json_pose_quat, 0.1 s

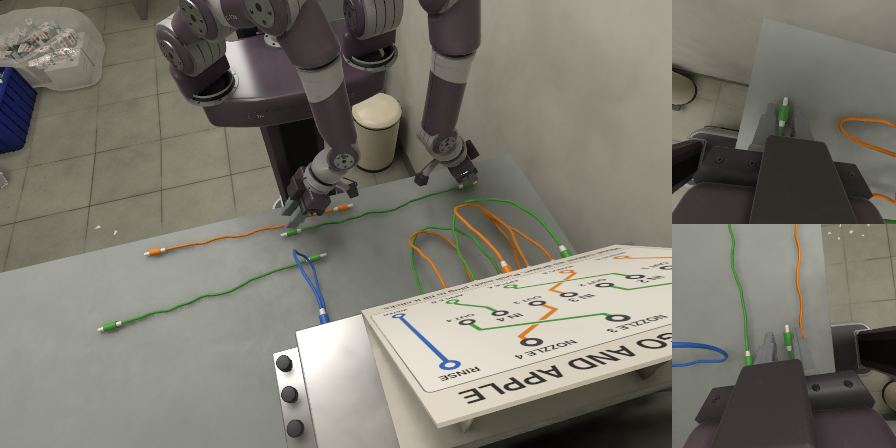R 350 -84 931, 4 -58 -81, -100 -8 1, 25. L 331 372 905, -2 57 -82, 100 4 0, 25. Base. Camera 780 -62 1625, -48 9 -87, 25 97 -4
{"right": {"position": [0.350, -0.084, 0.931], "rotation": [0.210, 0.700, -0.645, 0.222], "gripper": 0.025}, "left": {"position": [0.331, 0.372, 0.905], "rotation": [0.217, -0.663, -0.686, -0.207], "gripper": 0.025}, "base": [0.000, 0.000, 0.000]}

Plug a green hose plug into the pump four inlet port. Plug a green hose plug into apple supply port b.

{"right": {"position": [0.349, -0.084, 0.910], "rotation": [0.206, 0.688, -0.661, 0.216]}}
